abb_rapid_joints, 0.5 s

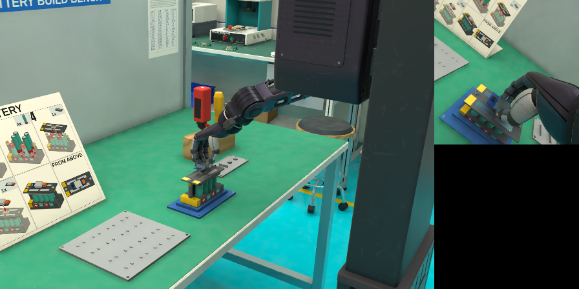R joints 21 54 -62 114 11 -49 71, 408 -156 107, 1 16 -99, 100 7 2, 18, tips 12 23 104, 17 54 105, 3 54 105, -10 49 102, -23 50 92. Torso joints 833. Base. Camera -261 820 605, 51 -79 -35, -83 -55 3
MoveAbsJ [21.0,54.2,-62.4,114.1,10.8,-48.9,70.5], vmax, fine, tool0;
g_MoveTo 18.3;
Set_thumb [12.0,22.9,103.9];
Set_index [17.0,53.7,105.4];
Set_middle [2.9,53.7,104.7];
Set_ring [-10.2,49.3,102.3];
Set_little [-22.8,50.1,91.7];
Set_torso [832.8];
Set_base [0.0,0.0,0.0];

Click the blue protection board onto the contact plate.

MoveAbsJ [23.1,52.3,-65.3,114.4,8.0,-55.3,70.2], vmax, fine, tool0;
g_MoveTo 3.6;
Set_thumb [12.2,49.9,92.9];
Set_index [16.7,36.8,99.2];
Set_middle [3.4,46.1,101.7];
Set_ring [-10.4,45.3,100.3];
Set_little [-22.7,50.0,91.7];
Set_base [0.0,0.1,0.0];
